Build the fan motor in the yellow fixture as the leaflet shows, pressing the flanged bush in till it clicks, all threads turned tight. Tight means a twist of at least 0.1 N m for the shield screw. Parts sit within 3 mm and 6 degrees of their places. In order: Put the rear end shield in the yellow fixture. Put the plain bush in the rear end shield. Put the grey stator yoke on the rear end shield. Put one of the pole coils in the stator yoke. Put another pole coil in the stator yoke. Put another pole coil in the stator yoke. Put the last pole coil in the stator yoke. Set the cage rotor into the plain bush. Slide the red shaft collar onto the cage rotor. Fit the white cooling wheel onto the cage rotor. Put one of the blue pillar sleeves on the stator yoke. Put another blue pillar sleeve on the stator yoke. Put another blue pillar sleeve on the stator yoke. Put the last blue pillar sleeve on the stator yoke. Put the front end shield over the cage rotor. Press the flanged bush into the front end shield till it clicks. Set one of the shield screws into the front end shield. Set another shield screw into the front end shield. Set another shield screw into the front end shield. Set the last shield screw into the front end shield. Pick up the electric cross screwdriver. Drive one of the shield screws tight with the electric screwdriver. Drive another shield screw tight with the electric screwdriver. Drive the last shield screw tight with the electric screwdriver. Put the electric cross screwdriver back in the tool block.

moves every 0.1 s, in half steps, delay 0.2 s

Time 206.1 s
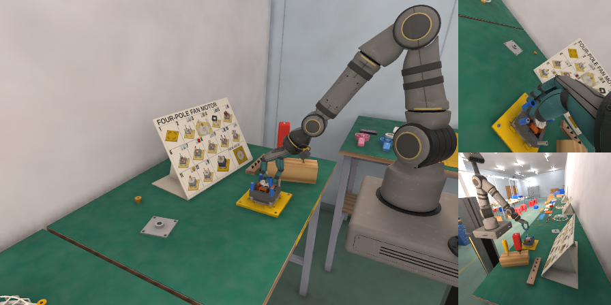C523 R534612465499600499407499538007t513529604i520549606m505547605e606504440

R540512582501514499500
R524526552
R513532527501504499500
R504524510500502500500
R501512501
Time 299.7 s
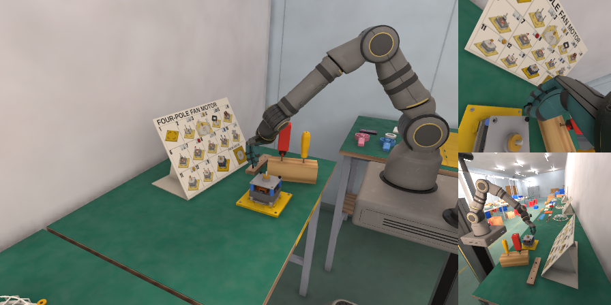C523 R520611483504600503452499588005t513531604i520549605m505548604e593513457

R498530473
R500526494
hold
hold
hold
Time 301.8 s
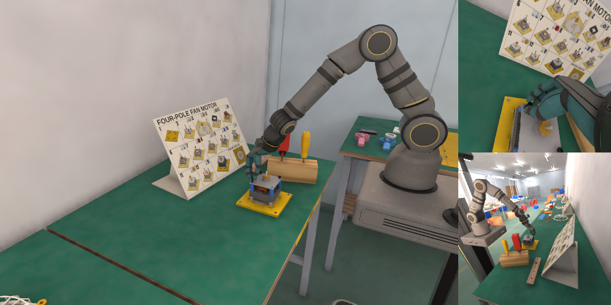C523 R519620477494596473447520583005t513531604i520549605m505548604e593514463

R500500500510500498500
R499500496518500498500e491500475
R498498493525502497500
R500498492530500498500
R500498492530500498500
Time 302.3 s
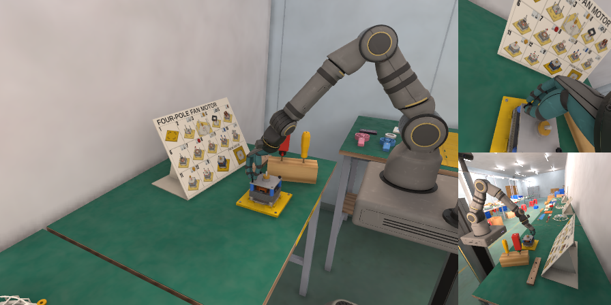C523 R520620477494598479448515584005t513531604i520549605m505548604e592514459

R500500492528500500500
R499500496520500500500
hold
R500500500
hold
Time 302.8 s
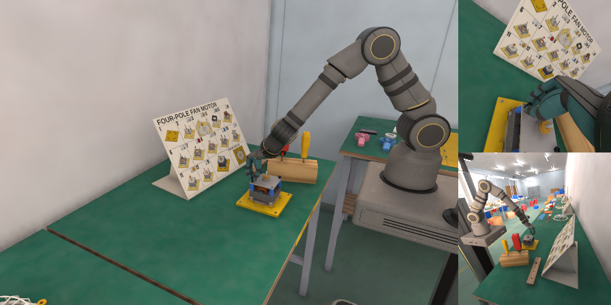C523 R519620476495600498448499585005t513531604i520549605m505548604e590515453

hold
Rt500501500i500499500
Rt500499500i500499500
Ri500501500m500501500
hold
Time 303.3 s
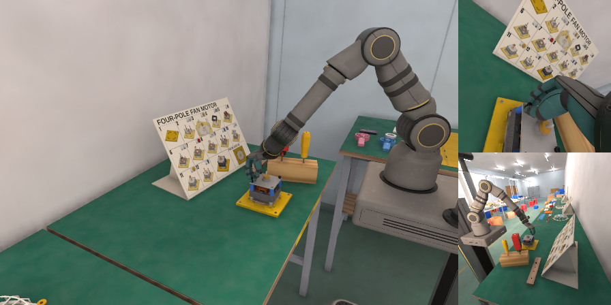C523 R519620476495600499448498585006t512531604i520549605m505548604e590515453

hold
hold
R500494503
R500492503t500501500i500497500m500499501
R500492503i500498500m500501501
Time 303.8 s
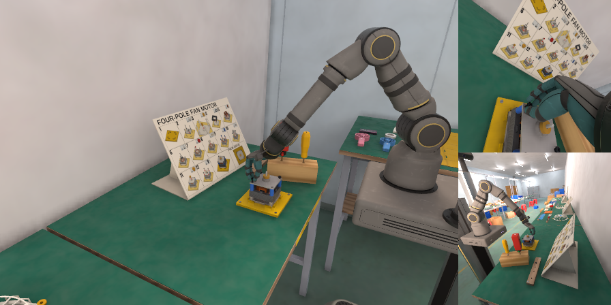C523 R519620476495600499448498585007t512530604i520550605m505549604e590515453

Rt501503499i500498499m500500501
Ri500498499m500499499
hold
Rt500502500
hold
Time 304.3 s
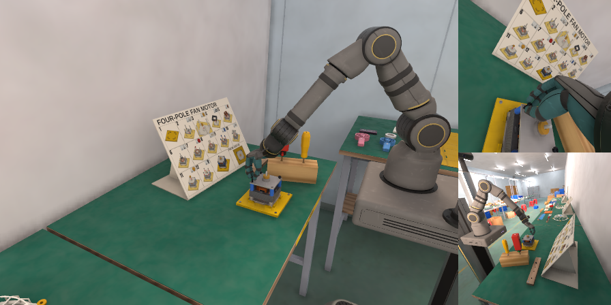C523 R519619476495600499448498585005t513531604i520549605m505549605e590515453

hold
R500492500m500500501
R500486500
R501482501
R501482501
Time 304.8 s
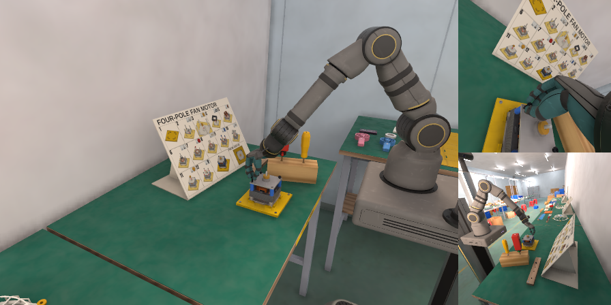C523 R519618476495600499448498585005t512531604i520548605m505549605e591514453

hold
hold
hold
R500504506487500496500
R499510510477500492500
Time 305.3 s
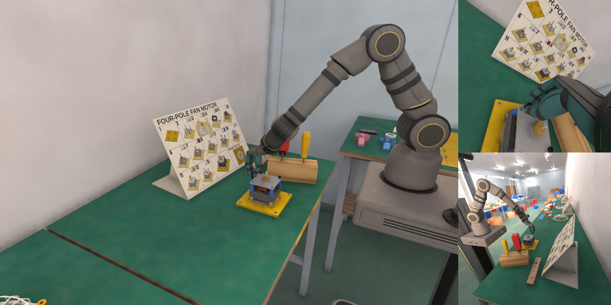C523 R519616476495600499448498585005t512531604i520548605m505549605e592513453

R497514514469500489500t501503499m500499499
R497516514469498489500
R499512510477498495500
R500508506
R499506501
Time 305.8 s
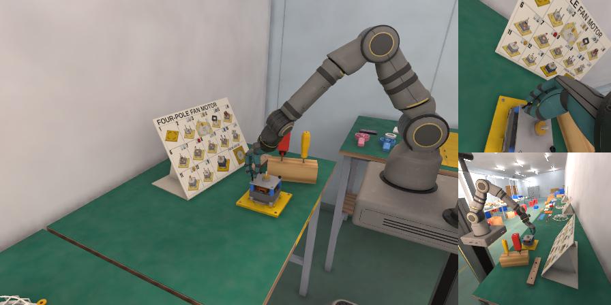C523 R519618477502598482448516584005t513531604i520548605m505549605e592515461

R499506501
R500504503
hold
R501500504
hold
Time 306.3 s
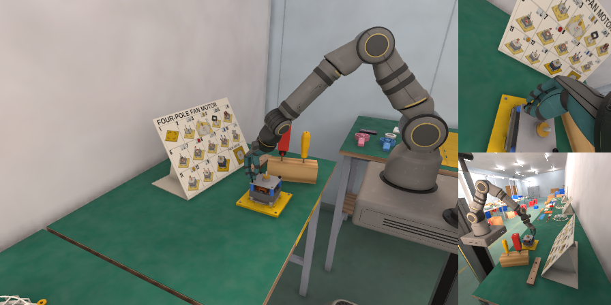C523 R519620477502598479448519583005t513531604i520548605m505549605e591515462

hold
R500500503
R500500500508500500500
R501500496520500500500
R501500493527500501500
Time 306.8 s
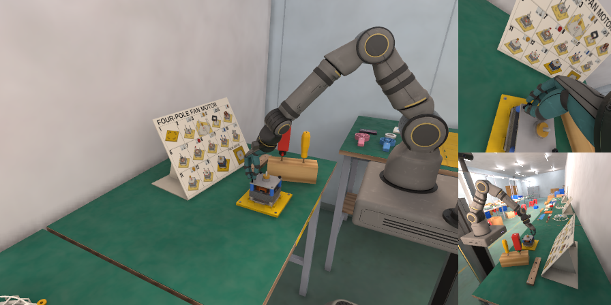C523 R519620478502598479448519583005t513531604i520548605m505549605e591515461

R500500492528500502500
R500500492528500502500
R500500492527500501500
R500500494520500500500
hold
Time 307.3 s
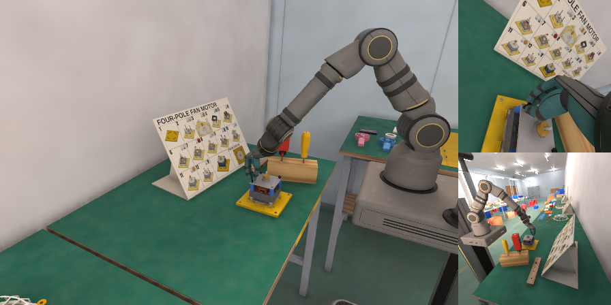C523 R519620477501600498448502585005t513532604i520548605m505549605e589516453

hold
R501498501501500501500
hold
hold
hold
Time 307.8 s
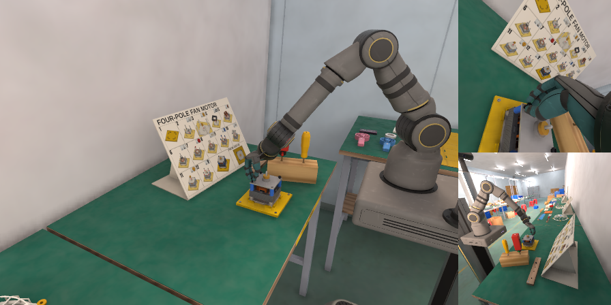C523 R519620476501600505448496585005t513532604i520548605m505549605e588516451

R499500501t500502500
Rt500501500i500499500
Rt500499500i500501500m500501500
hold
hold
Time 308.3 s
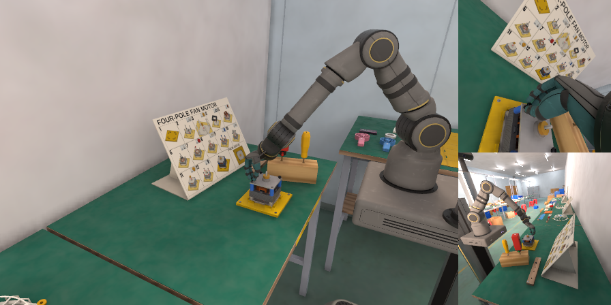C523 R519620476501600505448496585005t513531604i521549605m505549605e588516451

R501500501t500501500
hold
hold
Ri500499500
R500498503
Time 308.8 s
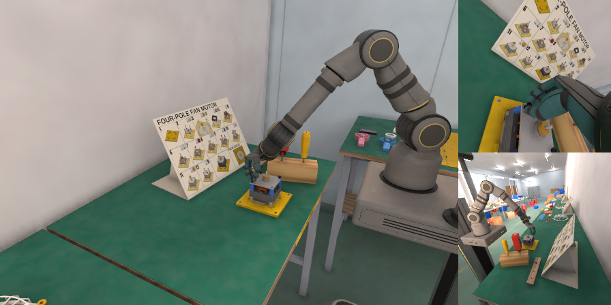C523 R519620476501600505448496585006t512531604i521550605m505550605e588516451

R500496503
R500494503i499499500
Rt501503499i499498499m500499499
hold
Rm500499500
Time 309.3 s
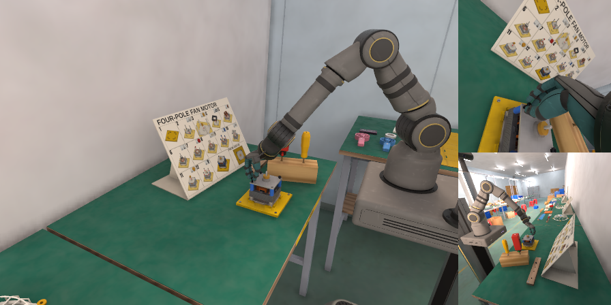C523 R519619476501600505448496585006t512531604i520549605m505550605e588516451

Ri500499500
Rt500502500
hold
hold
hold
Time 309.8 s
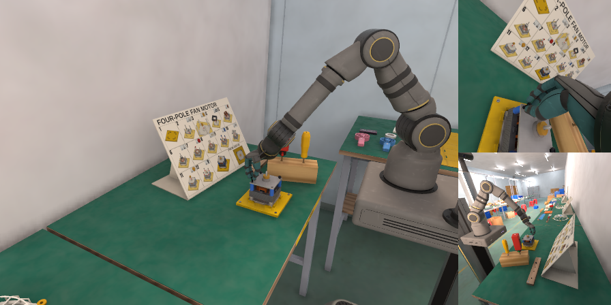C523 R519619476501600505448496585005t513531604i520549605m505549605e588516451

R500492500
R500486500
R501482501
R501482501
hold
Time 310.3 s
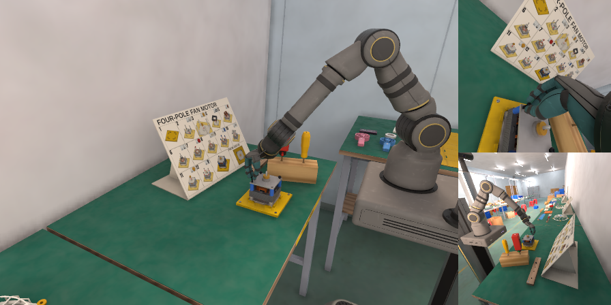C523 R519618476501600505448496585005t513532604i520549605m505549605e589515451

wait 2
R500498503
hold
R500498503499500499500
R499502504491500497500
R499508507484500493500
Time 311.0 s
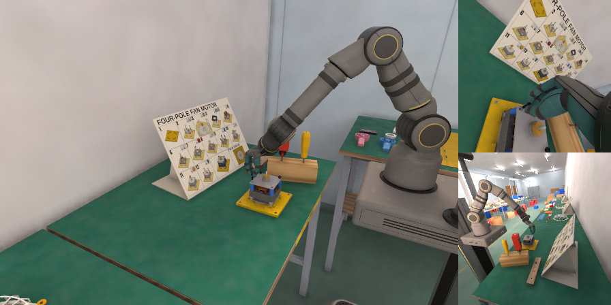C523 R519616476501600505448496585005t513532604i520549605m505549605e590514451

R499512510480500492500
R497512511479498490500
R499510507483498495500t500503499m500498499
R500508506
R501506501
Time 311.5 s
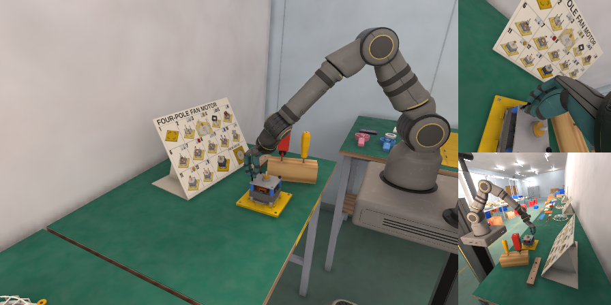C523 R519618477506600494448509585005t513532604i520549605m505549605e590516457

R501506501500500500500
Ri500498499
R500502503
hold
R499500504
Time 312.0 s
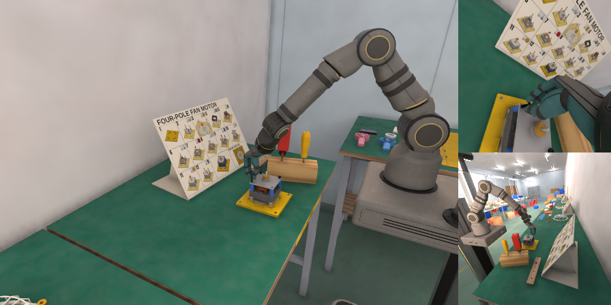C523 R519619477506599491447511584003t512533604i520549605m505548604e589516457

hold
hold
R501500499508500500500
R501500496520500500500
R501500493527500498500
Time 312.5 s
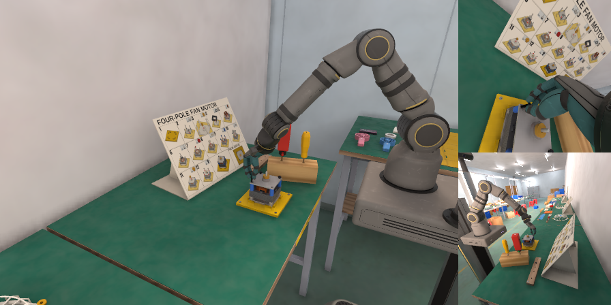C523 R519619478506599491447511584003t512533604i521548605m505548604e589516457

R500500492528500500500
R500500492530500501500
R500500492527500501500
R498500493520500500500
hold
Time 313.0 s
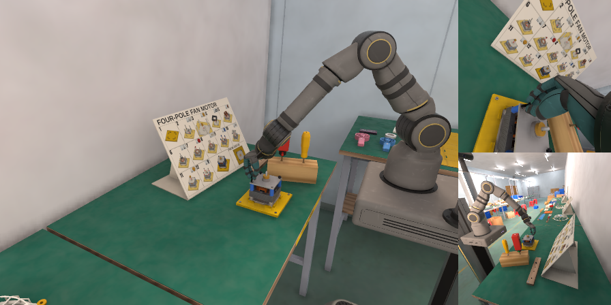C523 R519619477507599511447494585003t512533604i521548605m505548604e586518450

hold
hold
Rt501501500i500499500
Rt500501500i500499500m500499500
Rt500499500i500501500m500501500
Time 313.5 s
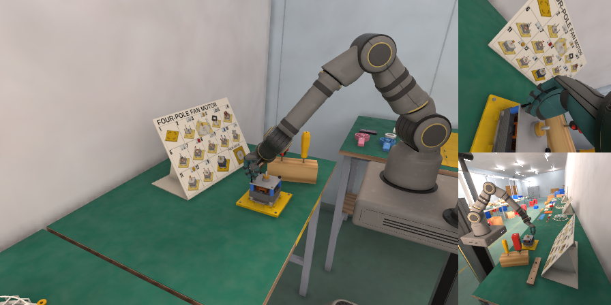C523 R519619476507598517447489584003t512533604i521548605m505548604e585518448

hold
hold
hold
hold
hold
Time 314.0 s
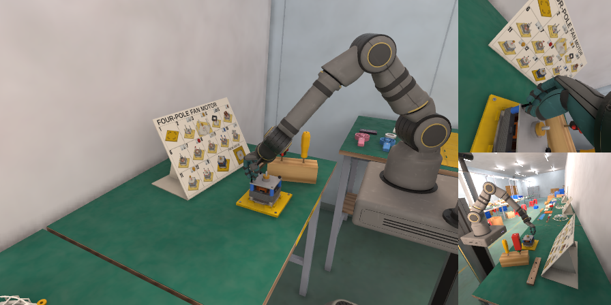C523 R519619476507598517447489584005t512532604i521549605m505550604e585518448

R501498501m500499500
Rt501500501i499498501m500499501
Rt501501500i499500500m500501500
R500498503t501502500i499499500m500501500
Rt500499500i500498500m500498500
Rt500499500m500498500
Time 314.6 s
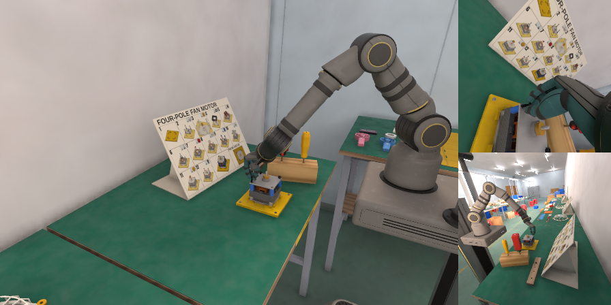C523 R519619476507598517447489584005t512532604i520549605m505550605e586518448

Rt500502500i500499500m500500499
Rt501504499i500499499m500500499
hold
Ri500499499m500498500
hold
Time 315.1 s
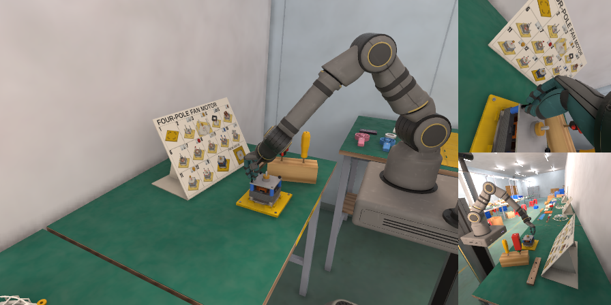C523 R519619476507598517447489584003t513533604i520547605m505550605e586518448

Rt500502500
hold
hold
R501492501
R501486501
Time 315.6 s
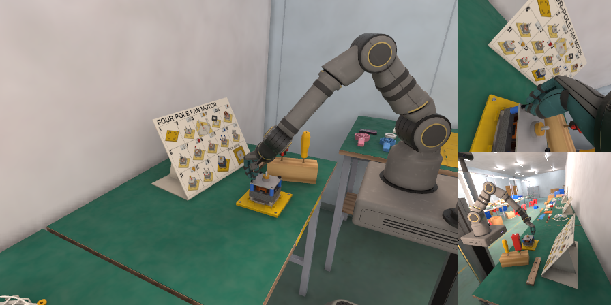C523 R519619476507598517447489584002t513534604i520547605m505550605e586518448

R501482501
R500482500t499501499m500499499
hold
hold
R500498503m500498499
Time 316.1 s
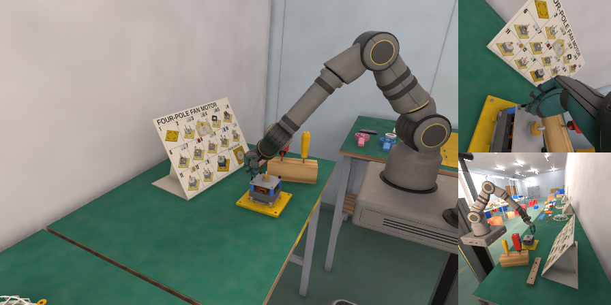C523 R519616476507598517447489584002t513534604i520547605m505550605e587517448

Rt500502500m500497499
hold
R500498500501500499500
R499496499507500490500t501502499
R497498497512502481500
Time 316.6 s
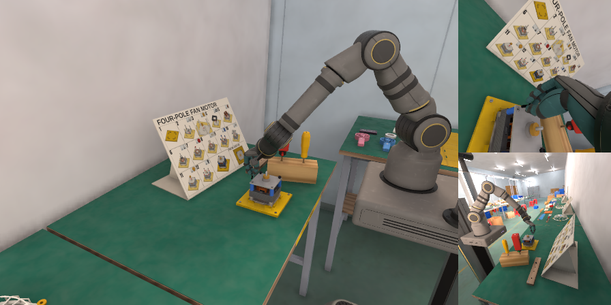C523 R519616476507598517447489584002t512533604i520547605m505550605e587517448

R499508499511502480500m500498499
R499516499
R500516500503500494500
hold
R500502503
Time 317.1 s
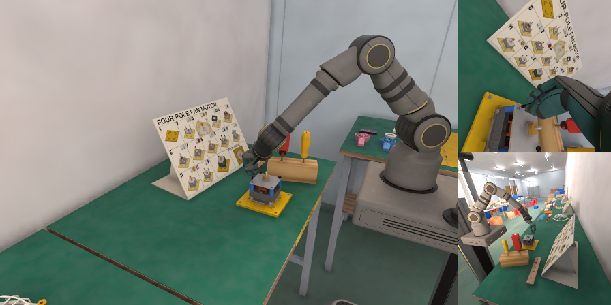C523 R519617476517596523447489584002t513534604i520547605m506550605e584520448

hold
hold
hold
R504500499504500499500
R508500497508500497500e499504499
R511500494511500494500
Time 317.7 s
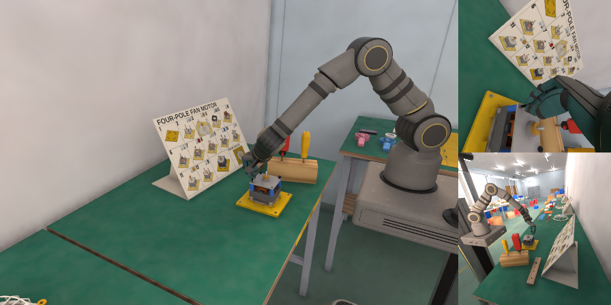C523 R519618476518596524447489584002t513534604i520547605m506550605e583521447

R513498496511500494500
R513498493511500494500
R511498494510500496500
R508500497508500497500
hold
